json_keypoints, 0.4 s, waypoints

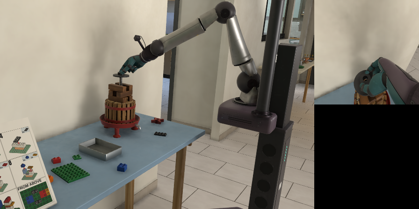R 649 254 322, 44 54 -72, 77 -64 -1, 18, tips 16 24 124, 15 68 125, 7 45 63, -10 43 56, -22 42 51. Base. Camera -402 1540 620, 52 -81 -27, -83 -55 5
{"arm": {"points": [596.1, 189.0, 408.8, 634.1, 265.5, 322.5, 663.0, 241.6, 322.1], "thumb": [15.6, 23.8, 124.4], "index": [14.6, 68.0, 125.3], "middle": [6.7, 44.6, 62.8], "ring": [-10.1, 43.1, 55.8], "little": [-22.0, 41.6, 50.6]}, "base": [0.0, 0.0, 0.000]}

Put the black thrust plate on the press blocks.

{"arm": {"points": [595.7, 188.8, 402.7, 639.4, 260.6, 316.3, 656.8, 246.2, 316.1], "thumb": [18.2, 44.0, 119.2], "index": [18.2, 48.7, 119.3], "middle": [6.7, 44.1, 63.1], "ring": [-10.2, 43.4, 55.6], "little": [-21.4, 41.2, 51.0]}, "base": [0.1, 0.1, 0.000]}
